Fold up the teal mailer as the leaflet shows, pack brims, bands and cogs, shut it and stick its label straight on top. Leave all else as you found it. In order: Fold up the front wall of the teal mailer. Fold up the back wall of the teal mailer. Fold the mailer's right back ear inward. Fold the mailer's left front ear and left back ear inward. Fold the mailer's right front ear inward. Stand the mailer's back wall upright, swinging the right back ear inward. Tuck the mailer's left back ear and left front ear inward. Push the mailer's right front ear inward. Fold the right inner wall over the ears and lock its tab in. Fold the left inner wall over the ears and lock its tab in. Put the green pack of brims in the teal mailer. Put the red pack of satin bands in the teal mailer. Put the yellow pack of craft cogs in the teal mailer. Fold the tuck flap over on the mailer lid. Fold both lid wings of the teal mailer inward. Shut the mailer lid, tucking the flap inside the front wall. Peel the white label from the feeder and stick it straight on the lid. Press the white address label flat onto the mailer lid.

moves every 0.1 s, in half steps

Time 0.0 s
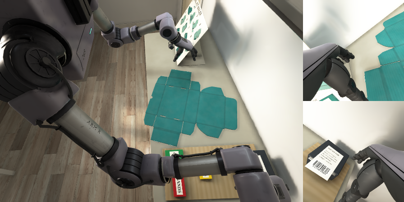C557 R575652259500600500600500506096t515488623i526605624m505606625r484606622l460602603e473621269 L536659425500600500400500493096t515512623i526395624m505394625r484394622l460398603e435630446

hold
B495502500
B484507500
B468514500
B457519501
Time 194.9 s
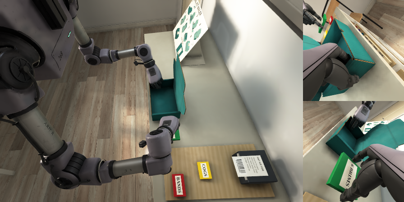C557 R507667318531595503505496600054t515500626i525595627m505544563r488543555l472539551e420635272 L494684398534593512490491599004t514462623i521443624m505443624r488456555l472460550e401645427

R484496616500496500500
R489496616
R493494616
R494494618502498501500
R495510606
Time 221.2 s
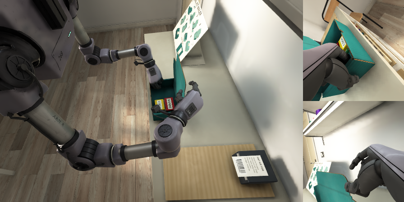C557 R524622341504545589584450522019t515522624i523571625m505543575r489540566l473538560e428638283 L494685399534593513489490599004t513462624i521443624m505444624r488456555l472460550e401644427

R500502500
hold
R497502501
R496510514502500490500
R496518527505500480500
R499520537505500485500
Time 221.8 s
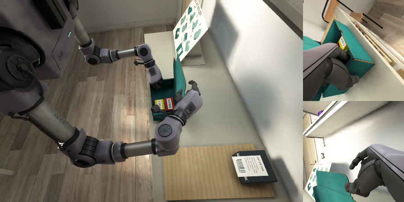C557 R524623343507544590580444521020t515522624i523571625m505543575r489540566l473538560e427639287 L494685399534593513489491599004t513462624i521443624m505444624r488456555l472460550e401644427

R500518538502500492500
R502516538
R501516536
R499510522
hold
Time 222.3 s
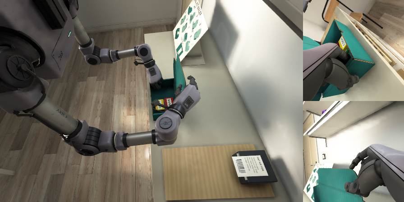C557 R525627352509543590578441521020t515522624i523571625m505543575r489540566l473538560e427642297 L494685399534593513489490599004t513462623i521443624m505444624r488456555l472460550e401644427

R498502499
hold
Rt500501500i500499500
Rt500505500i500496500
hold
Rt500504500i500496500
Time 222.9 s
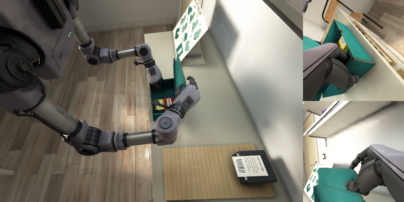C557 R525627352508543590578441521014t515526624i522568625m505543575r489540566l473538560e427642297 L494685399534593513489491599004t513462624i521443624m505444624r488456555l472460550e401644427

Rt500503500i500496500
Rt500503500i500496500
Rt500503500i500495500
Rt500504500i500495500
Ri500495500
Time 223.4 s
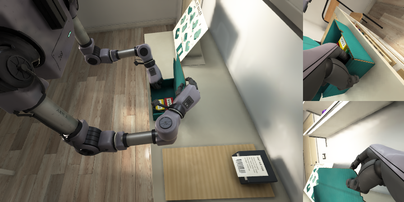C557 R525627352508543590578441521005t515531624i522560626m505543575r489540566l473538560e427642297 L494685399534593513489491599004t513462624i521443624m505444624r488456555l472460550e401644427

Rt500503500i500495500
Rt500504500i500495500
Ri500495500
Rt500505499i499494498m500500499r500500499l500500499
Rt501517493i498482491m500500497r500500497l500500498
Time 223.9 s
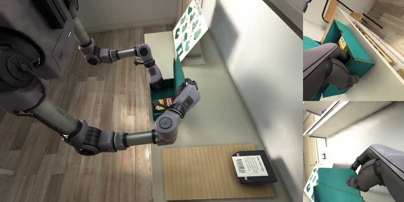C557 R525627352508543590578441521001t516534624i521556626m505543574r489540566l473538559e427642297 L494685399534593513489491599004t513462624i521443624m505444624r488456555l472460550e401644427

Rt503529487i498472484l500500497
Rt503531485i497471483m500500497r500500497
R498500499501500498500t503531485m500500497r500500497l500500498
R492500498505498485500t503530486i498472483m500500497r500500497l500500498
R486502496507498470500m500500497r500500497l500500498
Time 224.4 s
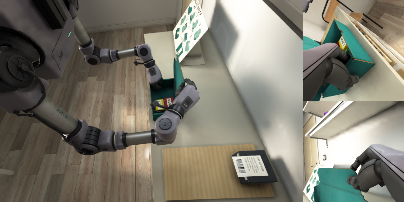C557 R524627352510541591574436520000t516536623i521553625m505543569r489540561l473538556e426642298 L494685399534593513489491599004t513462624i521443624m505444624r488456555l472460550e401645427

R484504497510500463500m500500497r500501497l500500498
R484506497509500460500
R481510498510500458500m500500497r500501498l500501498
R481512498509500460500
R481516498511500461500t500529486m500500497r500501498l500501498
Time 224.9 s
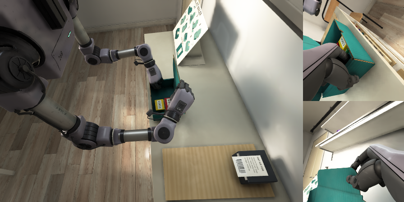C557 R520628352523527594549414513000t518538623i521555625m505544565r488541557l473539553e422643303 L494685399534593513489490599004t513462624i521443624m505444624r488456555l472460550e401644427

R481520498509500460500i497469482m500501498l500501498
R478532499508502459500
R478542499506504463500t498525488i497468481m500501499r500501499l500501499
R485534500504504478500
Rt499521489i497467480
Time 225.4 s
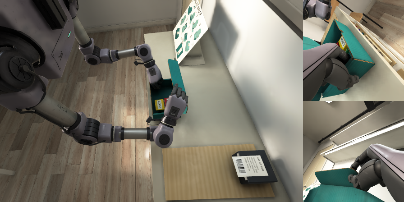C557 R516634352531513594524403506000t515541622i521555625m505545563r488543556l472540551e421644308 L494685399534593513489491599004t513462623i521443624m505444624r488456555l472460550e401644427

Rt502522489
R498506499
Rt502524488i497471482
R499514497498502499500t502519492i498476487
R501534498497510497500t501515493i498479489
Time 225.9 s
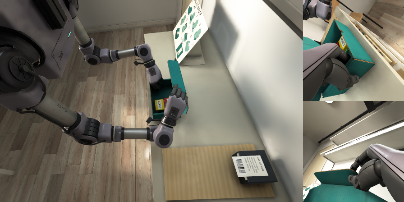C557 R517635352533513594523403505000t515540622i521553625m505545562r488543555l472540551e421644308 L494685399534593513489491599004t513462623i521443624m505444624r488456555l472460550e401644427

R502552501495518496500t501513495i499482491
R502562501495522497500t501510496i499484492
R501552498494520499500t502509497i499486494
R499530497t504508497i499488494
Rt505507498i499487494
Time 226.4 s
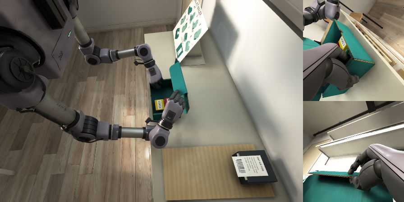C557 R518645352545514588521402505000t511541622i521554625m505545562r488543555l472540551e418644311 L494685399534593513489491599004t513462624i521443624m505444624r488456555l472460550e401644427

Rt505506498i499486494
Ri499486494
Rt505505498 L496500498500500500500
hold
L498504499
hold
Rt506506499
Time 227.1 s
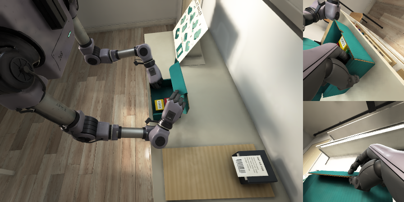C557 R518645352545514588521402505000t512540622i521554625m505545562r488543555l472540551e418644311 L494684399535593513489491599004t514462624i521443624m505443625r488457555l472460550e401645427

L498500499
hold
hold
hold
R498484499500490504500t505505498i499487494 Lt503479491i499508497m500510495
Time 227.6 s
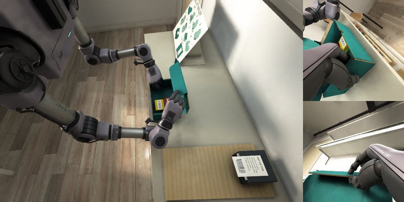C557 R518645352545514588521402505000t513540623i521555625m505545562r488543555l472540551e418644311 L494684399534593513490491599004t514462624i521443624m505443625r488457555l472460550e401645427

R495460497502480505500t502502499i500495498 Lt501491497i500503499m500504498
R495446497503474512500t499500500i500501500 Lt500501500i500499500m500500501
R493450492502476521500t498500500i500502501 L500502500m500499500
R484464462500484515500t498499500i500502500 L499508502i500499500
R476478432498492504500i500502500 L497512503501500503500t500500499i500499500m500499500
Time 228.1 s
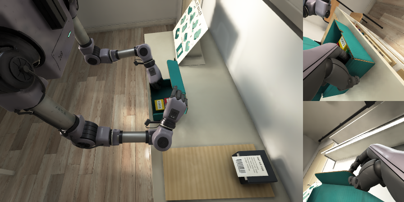C557 R514634347527517595530405508000t513538623i521556625m505545562r488543555l472540551e420644305 L494685399535593512489491599008t514464624i522441624m505442625r488456555l472460550e401645427

R476490423494496489500t500498500i500503500 L495508502t500502500i500498500m500498500
R477498435490496473500t501493500i501507500m500499502r500499502l500499502 L495502502t500507500i501494500m500493500r500501502l500501502
R480506449483494459500t502489501i501510500m500499506r500499505l500499504 L497500503t501512501i501489501m500490500r500503507l501502505
R481508456478492452500t502487501i501511500r500499505l501498505 L498490504t501513500i501487501m500488500r500502506l501503505
R483508459476492447500m500500506r500499505l500499505 L500456500t501512500i501487501m500489500r500502510l500502505
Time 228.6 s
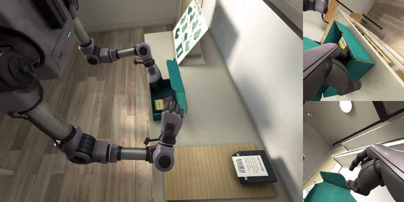C557 R509634331528521594500402522015t515526624i522568625m505544568r488542560l473538556e421641290 L493683399533593513490490599034t514477624i523428625m505429625r488459561l473463555e401644428

R483510459476492447500t500494501m500500506r500499505l500499504 L499422502t501509500i501490500m500491500r500501509l500500504
R484510462476492447500m500500505r500499505l500500503 L493418521497504497500i500495500r500501504
R484510462476492447500t500499500 L481436542495510491500i500499500l500500502
R486512467476492447500l500500501 L473460549489522482500i500501500l500500501
R493512472475492449500 L472474542484532473500
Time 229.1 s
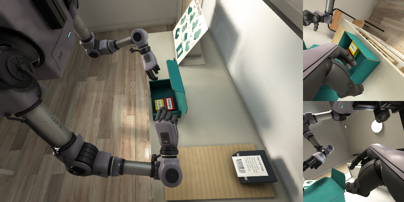C557 R505637322534526591454421540019t515523624i523570625m505544574r489540566l473538559e427637279 L490666406543590504500496600048t515484624i523422625m505422625r489460566l473462559e400642441

R507512485475492449500 L474484537482536467500
R520514496475492449500 L474484537481538465500
R525516503478492448500 L474484537481538465500
R527516504476490447500 L478482538481538465500
R525516503475492449500 L499480535480536467500
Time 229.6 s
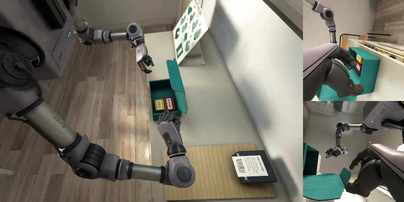C557 R511641321540527588422460548019t515523624i523570625m505544574r489540566l473538559e436633277 L484661414563572472533507594048t515484624i523422625m505422625r489460566l473462559e389634461

R526516501474492446500 L523474532481536465500
R526516501476492447500 L545468527483536466500
R524516500476494452500 L557466524483538466500
R517510501484496468500 L566462524481538465500
L566462524481536465500
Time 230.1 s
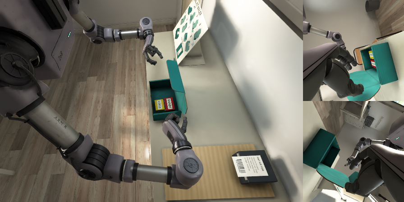C557 R516644321546526585412500547019t515523624i523570625m505544574r489540566l473538559e440631276 L497651419567544440564506576048t515484624i523422625m505422625r489460566l473462559e403634463

R500500500 L564462523482536467500
L562464522484534468500
L542476513489522480500
hold
hold
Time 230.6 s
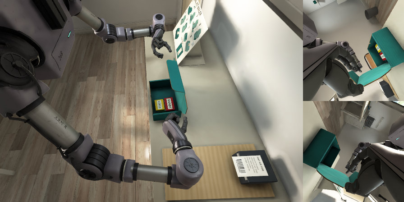C557 R516644321545526585412500547019t515523624i523570625m505544574r489540566l473538559e440631276 L507644422559526424579500561048t515484624i523422625m505422625r489460566l473462559e423632460

hold
hold
hold
L502500501
R502498501 L504500502
hold
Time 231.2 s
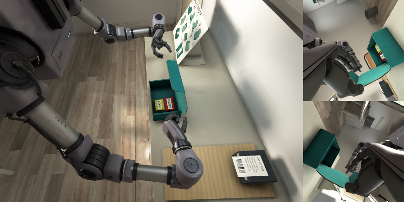C557 R516644321545526585412500547019t515523624i523570625m505544574r489540566l473538559e440631276 L507644422560526424579500562048t515484624i523422625m505422625r489460566l473462559e423632460

hold
hold
hold
Lt500503501i501496501m500504498
Lt500511502i501488502m500520488
Lt500520500i502481501m500532468
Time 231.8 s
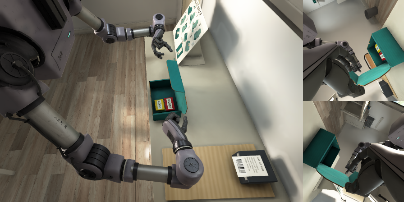C557 R516644321545526585412500547019t515523624i523570625m505544574r489540566l473538559e440631276 L507644422560526424579500562052t515492626i524413627m505437617r489460566l473462559e423632460

Lt500523498i502482499m500526459
Lt500517497i501486497m500513468
Lm500501484
Lm500501492
hold
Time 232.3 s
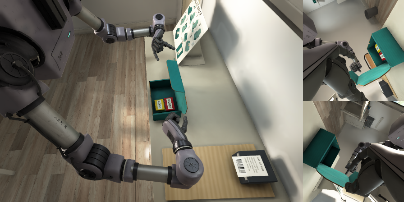C557 R516644321545526585412500547019t515523624i523570625m505544574r489540566l473538559e440631276 L507644422560526424579500562072t515512623i526395624m505456576r489460566l473462559e423632460

hold
Lm500500499
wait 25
R501502503 L501500498t500497501i500501501
R506502507 L507502494t500491501i499509501
R509504513 L512504488t500488501i499512501
R510504516 L514504484t500488500i499513500
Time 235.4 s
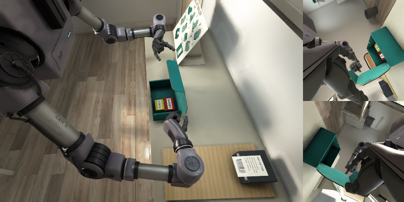C557 R517644323545526585412500547019t515523624i523570625m505544574r489540566l473538559e441631277 L509644421560526424579500562059t515504624i525404626m505456574r489460566l473462559e425632459

R510504516 L511504485t500489500i499510500
R508504512 L509504491t500489500i499510500
R505502509 L508504493t500489500i499510500
R503502508 L506502492t500489500i499511500
R504502506 L506502492t500489500i499511500
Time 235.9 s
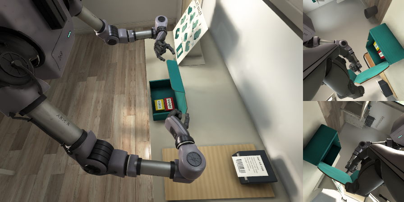C557 R519645326545526585412500547019t515523624i523570625m505544574r489540566l473538559e443631280 L511645418560526424579500562033t515487624i523421626m505456574r489460566l473462559e427633456

R504502506 L510504487t500491500i500505500
R505502509 L515506483i500505500
R507504514 L517506477t500497499i499509498m500500499r500500499
R511506520 L516508479t500502500i500501500m500500499r500499500
R513508524 L516508479t500500501i500499500m500500501
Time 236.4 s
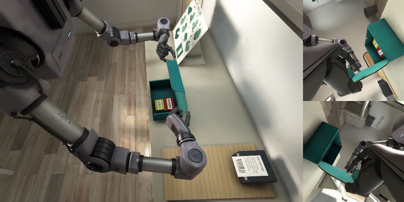C557 R520646328545526585412500547019t515523624i523570625m505544574r489540566l473538559e445631282 L514647414560526424579500562019t515478624i522432625m505456574r489460566l473462559e430633452

R513508524 L515506481t500491499i499508499m500500499r500500499l500500499
R513506524 L510504487t500499500i500499500m500500501r500501500l500500501
R511506523 Lt500501500
R507504514 Lm500500501r500500501l500500501
hold
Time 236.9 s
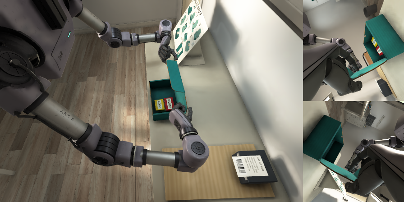C557 R524648334545526585412500547019t515523624i523570625m505544574r489540566l473538559e448631287 L517648411560526424579500562019t515477624i523430625m505457575r489460566l473462560e432633450

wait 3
Rt500501500 Lt500498500
Rt501504500i500496500 Lt500495500i500503500
Lt500495500
Rt500504500 Lt500496500i500504500
Rt500503500i500497500 Lt500496500i500503500
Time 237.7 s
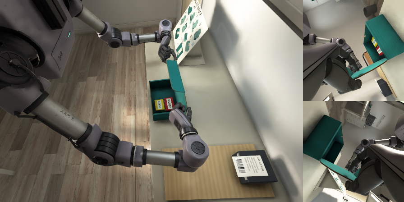C557 R524648334545526585412500547014t515526624i522567625m505544574r489540566l473538559e447631287 L517648411560526424579500562014t515473624i522432625m505457575r489460566l473462560e432633450

Rt500503500i500497500 Lt500496500i500503500
Rt500503500i500497500 Lt500496500i500503500
Rt500504500i500496500 Lt500496500i500503500
Lt500496500i500503500
Rt500504500i500496500 Lt500496500i500504500
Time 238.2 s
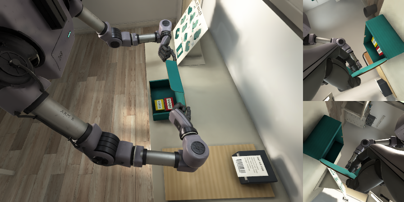C557 R524648334545526585412500547006t515531624i522562625m505544574r489540566l473538559e447631287 L517648411560526424579500562006t515467624i522437625m505457575r489460566l473462560e432633450

Rt500504500i500496500 Lt500496500
Rt500504500i500496500 Lt500495500i500504500
Rt500504500i500496500 Lt500495500i500504500
Rt500504500i500496500 Lt500495500i500504500
Rt500504500i500496500 Lt500498500i500504500
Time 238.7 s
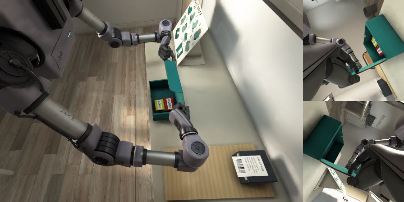C557 R524648334545526585412500547000t515536624i521556626m505544574r489540566l473538559e447631287 L517648411560526424579500562000t515462625i521442625m505457575r489460566l473462560e432633450

Rt500502499i500498499 Lt500497499i500501500
Rt501508497i500493497m500500499r500500498l500500499 Lt501492497i500506497m500500498r500500498l500500498
Rt501513495i499488494m500500497r500500497l500500497 Lt501486495i499511495m500500497r500500497
R497500501500502500500i499487494 L498500499501498498500t501486495i499513495m500500497r500500497l500500497
R486504502501516498500m500500497r500500497l500500498 L485504495499484497500t501488496i499513495m500500497r500500497
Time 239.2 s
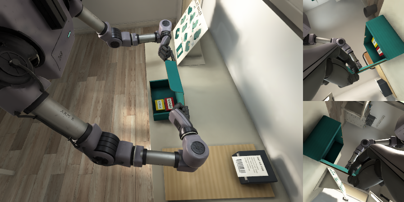C557 R523648335546526585412500547000t515539623i521554625m505544571r489540563l473538557e447631287 L517648411560526424578500562000t515458624i521443625m505456572r489460564l473462558e432633450

R469508506503530497500i499488495m500500497r500500497l500500498 L469508490497470497500t502489496m500500497r500500497l500500498
R455512508506538496500m500500497l500500498 L458510485497460497500m500500497r500500497l500500498
R458508509506540496500t502511496m500500497r500500497l500500498 L461508484495458496500m500500497r500500497l500500498
R465506510504542495500 L464508481496460494500
R464508512503542495500t503512496i499492497m500500497r500501497l500501498 L465508480499460493500m500500497r500499497l500499498
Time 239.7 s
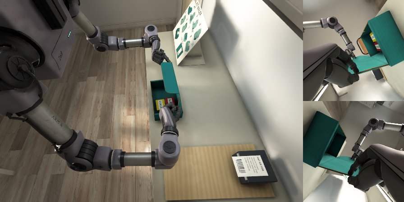C557 R516649336570522568430500572000t514538623i521552624m505544567r489540559l473538554e423639283 L509649409581522446556499583000t514459624i521446624m505456567r489460559l473462555e408639450

R468508516500540491500 L472508480502460492500
R473506521497540488500m500500497r500501498l500501498 L477506478503460488500t502487495i499509496m500500497l500499498
R477506520495538487500 L480506476506462487500r500499499l500499498
R477506522495538487500 L481506474508462488500
R474510528493534481500m500501499r500501499l500501499 L480510467509466484500m500499499r500499499
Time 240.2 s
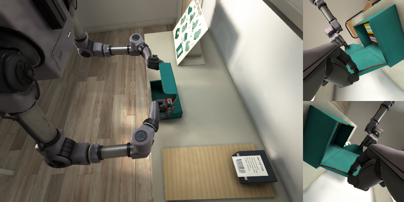C557 R510650339590516540459507591000t515538624i521552624m505544563r488542556l473539552e400641287 L504651405596516477525493597000t515459624i521446624m505456564r488458557l472461552e386641440

R470514537491530476500 L477514459514470480500
R467520542491518472500 L475520453516482474500
R467526542490506469500 L474526455516494470500
R465538528485496471500 L470538469519504473500
R461548508479488475500 L464550483523512478500
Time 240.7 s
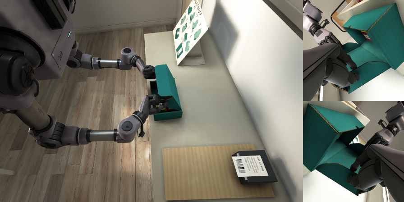C557 R502655347596496526475523594000t516538624i521553625m505545563r488543556l472540551e384641305 L498655396600496491508477597000t516459624i521444625m505455563r488458556l472461552e374641419

R464556497479484479500 L465558495524516482500t501489496i499512495r500499500l500499499
R471556496483482484500t500512496i499489495 L471556500519516487500
R482538496489488491500 L482538501512512492500
hold
R498504504 L499506497
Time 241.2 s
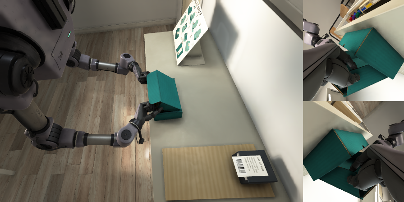C557 R496664346592487537470537588000t516538624i521554625m505545563r488543556l472540551e382641303 L492664395597487480514463592000t516460624i521443625m505455563r488457556l472460551e372640420

L499504497
Lt500490497i499510496
Lt500497499i500503499
Lt500500499i500499500
Lt500500499
Rt499513495 L498502499t500500499i500499500
Lt500499500i500499500
